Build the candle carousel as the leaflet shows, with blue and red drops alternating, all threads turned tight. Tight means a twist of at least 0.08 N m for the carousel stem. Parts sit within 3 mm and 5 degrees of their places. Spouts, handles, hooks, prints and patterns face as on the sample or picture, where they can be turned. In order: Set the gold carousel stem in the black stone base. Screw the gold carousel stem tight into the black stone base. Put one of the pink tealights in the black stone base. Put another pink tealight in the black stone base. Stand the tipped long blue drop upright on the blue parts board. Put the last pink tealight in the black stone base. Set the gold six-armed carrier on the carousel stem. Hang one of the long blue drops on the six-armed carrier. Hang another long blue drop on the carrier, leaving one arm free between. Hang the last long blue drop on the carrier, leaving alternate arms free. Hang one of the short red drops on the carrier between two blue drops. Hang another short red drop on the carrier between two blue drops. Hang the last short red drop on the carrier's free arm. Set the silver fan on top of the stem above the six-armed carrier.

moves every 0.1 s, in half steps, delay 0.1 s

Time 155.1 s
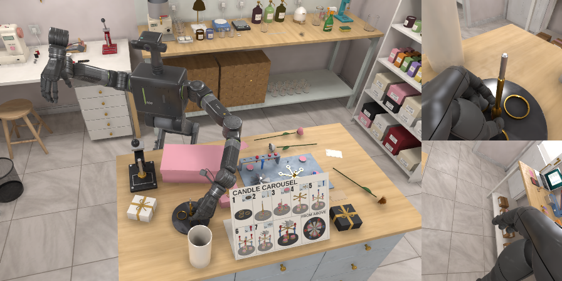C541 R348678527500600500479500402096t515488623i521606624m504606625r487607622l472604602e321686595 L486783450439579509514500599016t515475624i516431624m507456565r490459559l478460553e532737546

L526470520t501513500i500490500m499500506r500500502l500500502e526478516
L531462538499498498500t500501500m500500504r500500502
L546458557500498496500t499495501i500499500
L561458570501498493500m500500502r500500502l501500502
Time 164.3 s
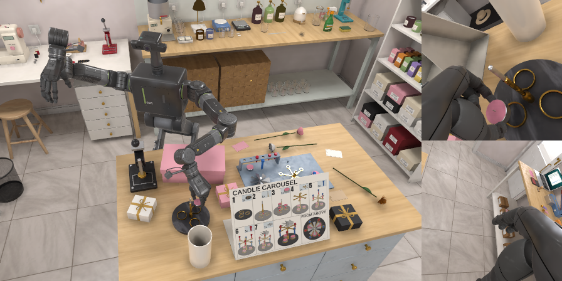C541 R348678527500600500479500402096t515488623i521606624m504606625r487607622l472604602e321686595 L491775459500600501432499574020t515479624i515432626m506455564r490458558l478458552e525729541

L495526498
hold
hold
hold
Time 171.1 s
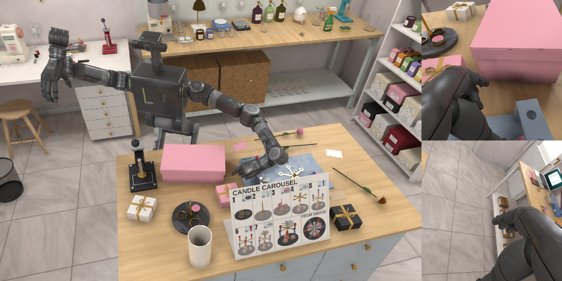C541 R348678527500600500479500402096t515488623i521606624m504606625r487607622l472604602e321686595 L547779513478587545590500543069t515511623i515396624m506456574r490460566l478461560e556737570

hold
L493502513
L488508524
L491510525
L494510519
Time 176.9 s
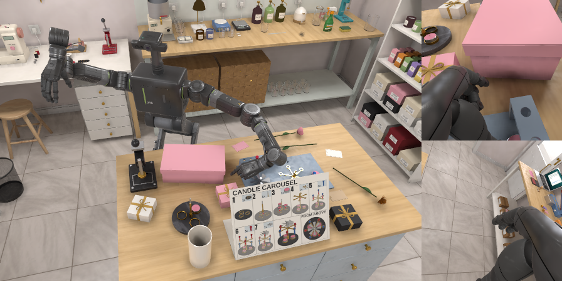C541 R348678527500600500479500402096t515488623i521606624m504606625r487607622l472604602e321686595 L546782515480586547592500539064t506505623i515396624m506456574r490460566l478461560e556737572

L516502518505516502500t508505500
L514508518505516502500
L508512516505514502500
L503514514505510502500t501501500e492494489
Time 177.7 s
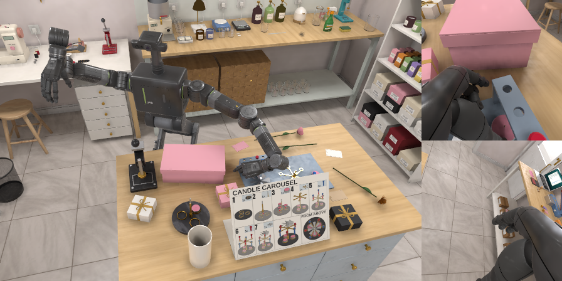C541 R348678527500600500479500402096t515488623i521606624m504606625r487607622l472604602e321686595 L551785521487582556597500523070t515511623i515396624m506456574r490460566l478461560e553736566

L492502515505498502500
L490500512504496500500
L487498505504492500500
L486496498503490501500
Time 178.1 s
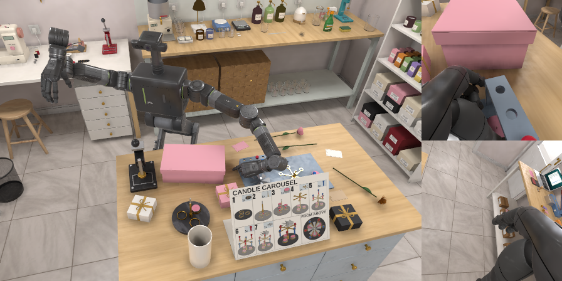C541 R348678527500600500479500402096t515488623i521606624m504606625r487607622l472604602e321686595 L550786524486579559597500523069t515511623i515396624m506456574r490460566l478461560e554736568

L486498494500490500500
L487498493498490501500
L487498493500488500500
L487496496500488500500
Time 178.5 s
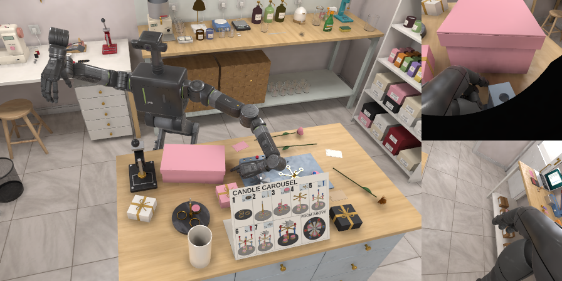C541 R348678527500600500479500402096t515488623i521606624m504606625r487607622l472604602e321686595 L547786523482579559595500530069t515511623i515396624m506456574r490460566l478461560e555736569

L487496496500490500500
L488498495500490500500
L491498496
hold
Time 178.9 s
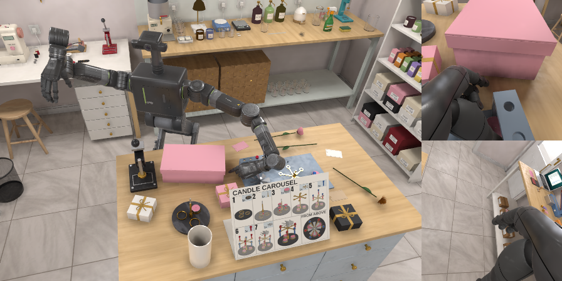C541 R348678527500600500479500402096t515488623i521606624m504606625r487607622l472604602e321686595 L545786522477578558593500537069t515511623i515396624m506456574r490460566l478461560e556736571

hold
hold
L507494501495494498500t500497501i500504501
L516492501491488496500t500491501i500509501
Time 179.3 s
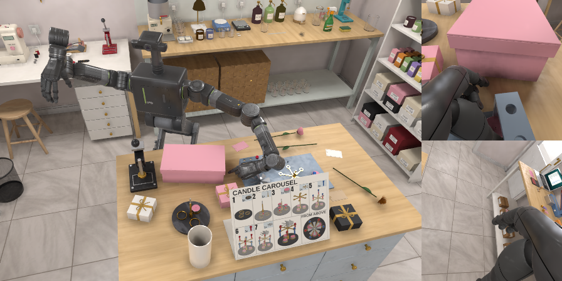C541 R348678527500600500479500402096t515488623i521606624m504606625r487607622l472604602e321686595 L544786521476579557592500538069t515511624i515396624m506456574r490460566l478461560e556736571

L519492501491488496500t500489501i500512501
L514494502494492497500t500489500i500512500
L509496500496494497500t500490500i500511500
L507496501496494497500t500490500i500511500
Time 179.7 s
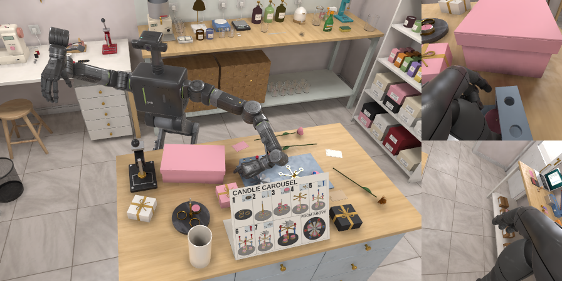C541 R348678527500600500479500402096t515488623i521606624m504606625r487607622l472604602e321686595 L548786521474582551589500545050t515498625i515410625m506456574r490460566l478461560e558735575

L507496501495496498500t500489500i500505500
L508496503i500505500
L506496503497498499500t500502500i500501500
L504496503t501500500i500505500m500500499r500500499l501500499
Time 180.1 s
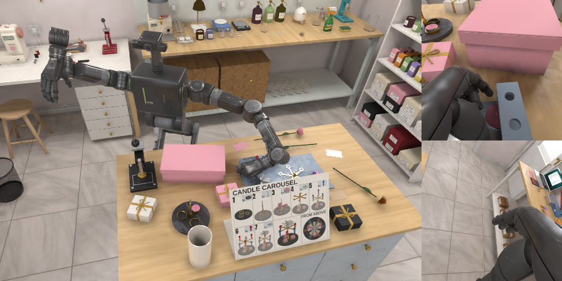C541 R348678527500600500479500402096t515488623i521606624m504606625r487607622l472604602e321686595 L550785521474584548588500547035t515488625i515419625m506456574r490460566l478461560e559734577

L504496503t500495499i500508499m500500497r500500497l501500497
L505498504
L505498504t499500500i500498500m500500501r500500501l500500501
L504498503t500501500l500500502
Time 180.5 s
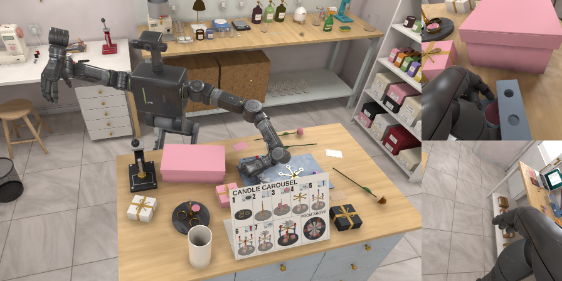C541 R348678527500600500479500402096t515488623i521606624m504606625r487607622l472604602e321686595 L551785521474584548588500548028t515484624i515426625m506456572r490460563l479461557e560734577

L503496501
L501496502
hold
L499498503
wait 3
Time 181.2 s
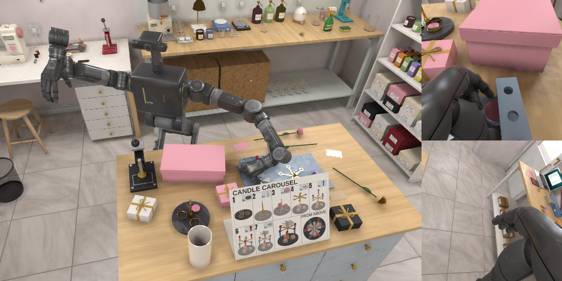C541 R348678527500600500479500402096t515488623i521606624m504606625r487607622l472604602e321686595 L552785521474584548588500548032t515486624i515421625m506456574r490460566l479461559e559734577

hold
Le500490496
hold
Le499484494
hold
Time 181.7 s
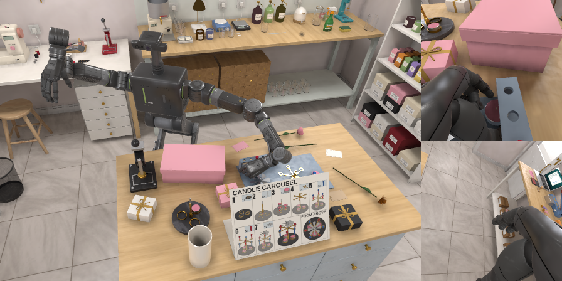C541 R348678527500600500479500402096t515488623i521606624m504606625r487607622l472604602e321686595 L552785521474584548588500548032t515486624i515421625m506456574r490460566l479461559e559733577

L498496501500500500500e498484492
Le498488492
hold
Lt500497500i500502500e499488494
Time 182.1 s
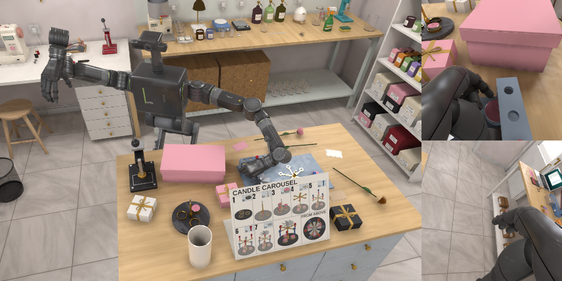C541 R348678527500600500479500402096t515488623i521606624m504606625r487607622l472604602e321686595 L552785521474584548588500548032t515486624i515421625m506456574r490460566l479461559e559730575

L496498502500498500500t500494500i500505500
L496496502
Lt500496500i500505500
L498496501500502500500t500496500i500505500
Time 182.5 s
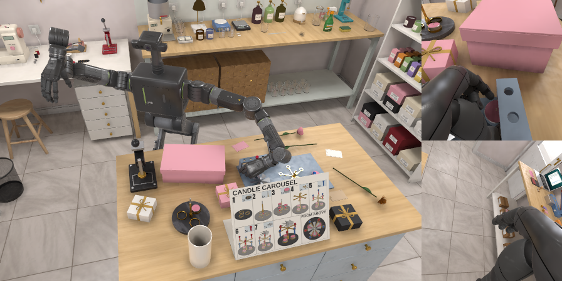C541 R348678527500600500479500402096t515488623i521606624m504606625r487607622l472604602e321686595 L551785521473584548587500549025t515481624i515425625m506456574r490460566l479461559e559728575

Li500505500
L498498501t500500501i500505500
Lt500501500i500505500
Lt500497499i500503499
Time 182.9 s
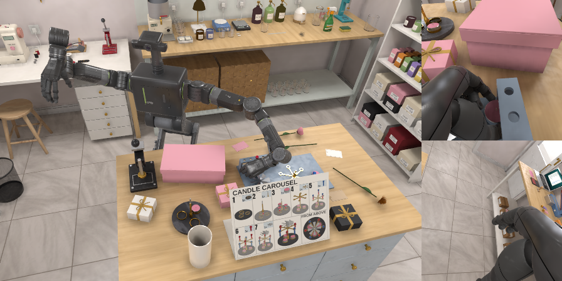C541 R348678527500600500479500402096t515488623i521606624m504606625r487607622l472604602e321686595 L552785521474584548588500548022t515480625i515430626m506456574r490460566l479461559e559728575

Lt501491498i501506498m500500497r500500498l500500498
Li501505499r500500497
L501492497i501506499m500500497l500500497
L504484491m500500497r500500497
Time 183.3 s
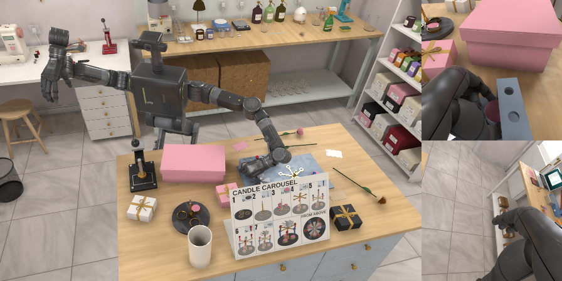C541 R348678527500600500479500402096t515488623i521606624m504606625r487607622l472604602e321686595 L552785521474584548588500548020t515479624i515430625m506456572r490460564l479460557e559729575

L509474482t500493499m500500497r500500497l501499498
L510466477m500500497l501499498
L514464475m500500497r500500497l500499498
L514464475
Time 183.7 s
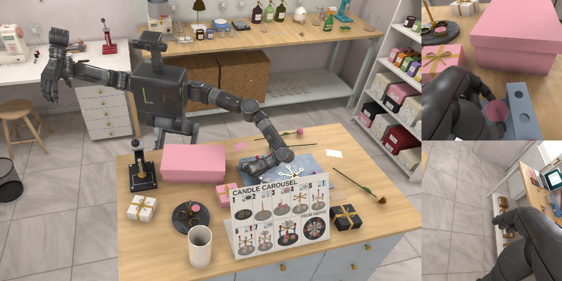C541 R348678527500600500479500402096t515488623i521606624m504606625r487607622l472604602e321686595 L554780517474584548588500548020t515479624i516430625m506456568r491460561l479460555e556728570

L511466478m500500497r499499498l500500498
L506474486
L502478490e466496461
L500486496499500498500r500499499l500499499e480494479
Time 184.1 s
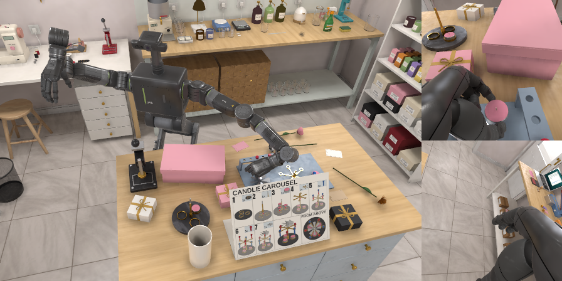C541 R348678527500600500479500402096t515488623i521606624m504606625r487607622l472604602e321686595 L556775512473584548588500548020t515479624i515430625m506456565r490459558l479459553e548729560

hold
hold
hold
hold
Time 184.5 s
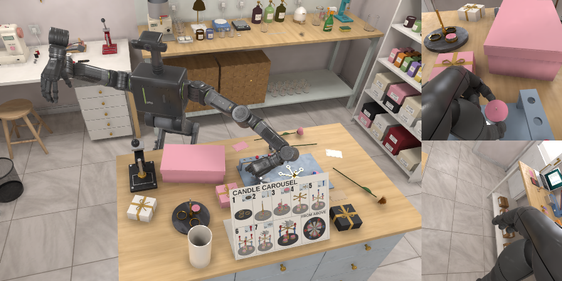C541 R348678527500600500479500402096t515488623i521606624m504606625r487607622l472604602e321686595 L557773511474584548588500548020t515479624i515430625m506456565r490458557l478458552e545728557

hold
L494476505
L488452511501500502500
L473426518501498502500e548454565
L461412520500494500500e554466578
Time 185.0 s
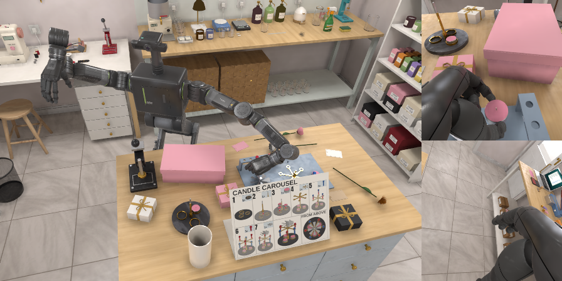C541 R348678527500600500479500402096t515488623i521606624m504606625r487607622l472604602e321686595 L556769512474584548588500548020t515479624i515430625m506456565r490458557l478458552e548724560

L449404515499490498500e545484573
L438406507500484500500
L424422492500476500500
L414444477500470500500
